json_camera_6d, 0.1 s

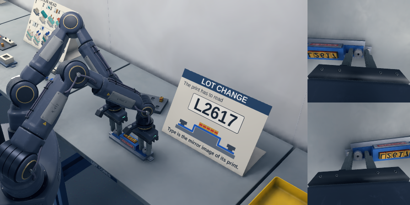R -36 194 1639, 0 81 58, -70 -42 58, 32. L -165 123 1738, 0 81 59, -70 -42 58, 32. Base. Camera 1150, 0 -81 -58
{"right": {"position": [-0.036, 0.194, 1.639], "rotation": [-0.716, 0.407, -0.567, -0.698, -0.420, 0.580], "gripper": 0.032}, "left": {"position": [-0.165, 0.123, 1.738], "rotation": [-0.717, 0.406, -0.566, -0.697, -0.422, 0.580], "gripper": 0.032}, "base": [0.000, 0.000, 0.000]}

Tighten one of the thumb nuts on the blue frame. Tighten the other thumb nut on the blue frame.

{"right": {"position": [-0.036, 0.195, 1.638], "rotation": [-0.321, 0.552, -0.769, -0.947, -0.190, 0.259], "gripper": 0.032}, "left": {"position": [-0.164, 0.123, 1.738], "rotation": [-0.314, 0.554, -0.771, -0.949, -0.188, 0.252], "gripper": 0.032}, "base": [0.000, 0.000, 0.000]}
